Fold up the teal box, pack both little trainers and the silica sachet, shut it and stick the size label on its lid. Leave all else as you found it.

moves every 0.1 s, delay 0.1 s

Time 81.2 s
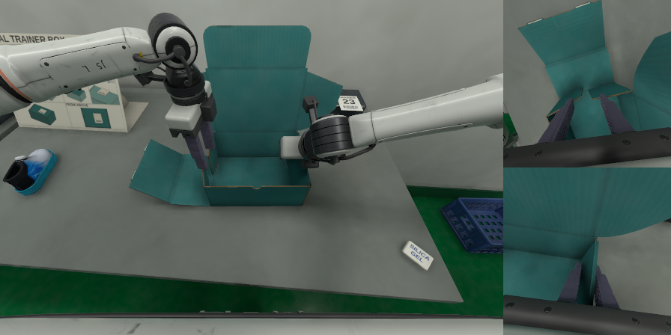C551 R530611350498582558600501502024e596522295 L469596335501600502514498599056e404533297 E500552

R505505502502501499490 L498509501
R506506502504502499485 L498505501
R506505501503502499500
R505503501
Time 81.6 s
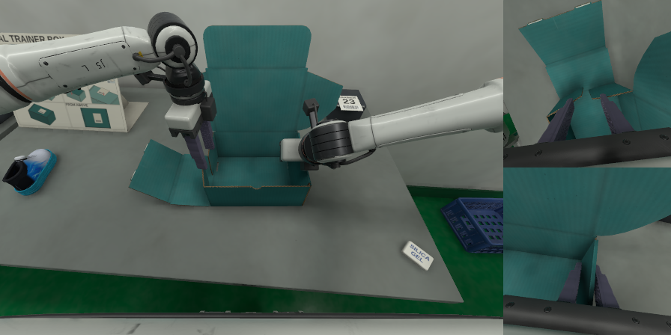C551 R530612350498580561600501502024e596523295 L469596335501600501514498599056e404532296 E500552

L499505501
R501502501
R501505501
R501510501
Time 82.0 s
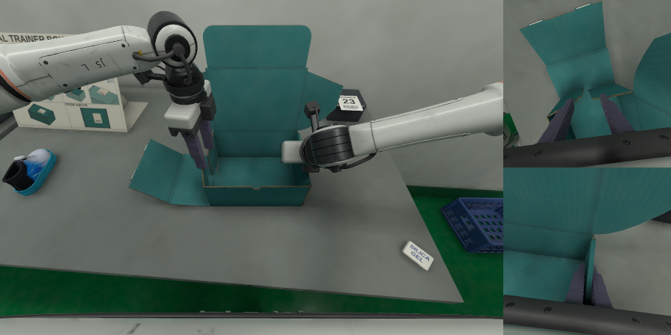C551 R531612350499579561600500501011e596524295 L468596335500600501514499599056e404532296 E500552

R501516501e497506503
R500521501e495509504
R500523500e495513504
R500525501e496515504
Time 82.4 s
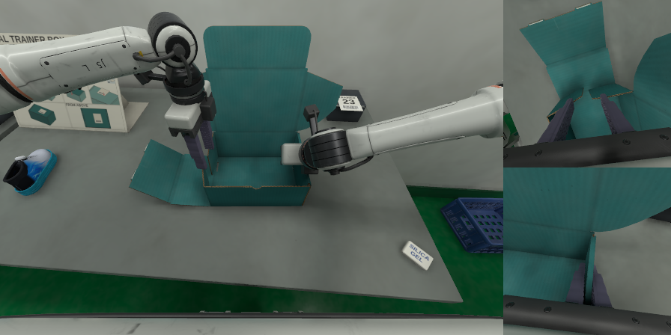C551 R531614351500579561600500500010e596525296 L468596336500600501514499599057e404532297 E500552

R500524502e497514504
hold
R500521504
R500521505506499499504
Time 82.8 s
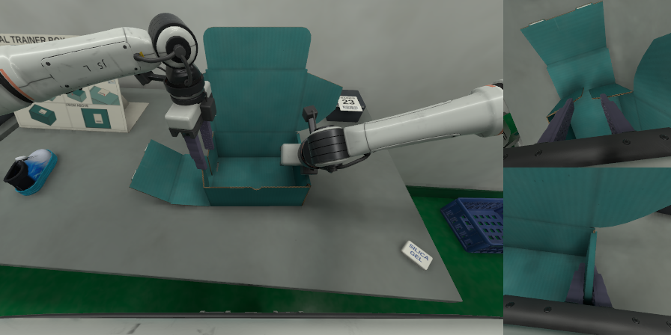C551 R531617350500582557600501500011e595525296 L468596336500600501514499599057e404533297 E500552

hold
hold
hold
R504519503506502499507
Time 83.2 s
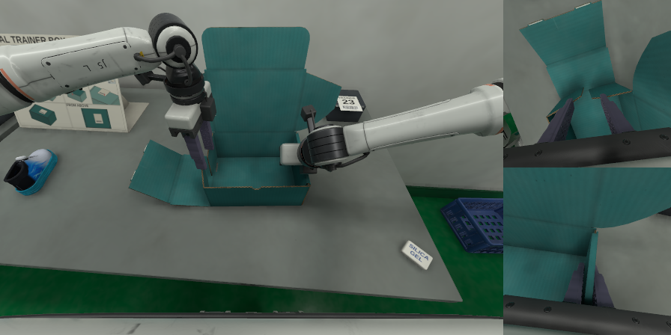C551 R530617351498582557600501502015e595525297 L468596335500600501514499599057e404533297 E500552

R504511503
R505502503506503498507
R504492504
R502485504507501499500
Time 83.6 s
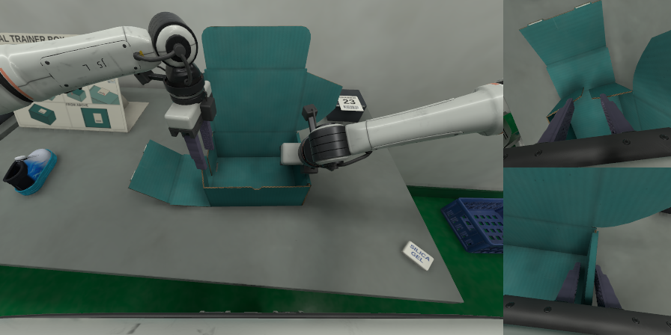C551 R531616350499582557600501501029e596524295 L468596335500600500514500599056e404532296 E500552

R501488503e502493498
R501495502
hold
hold
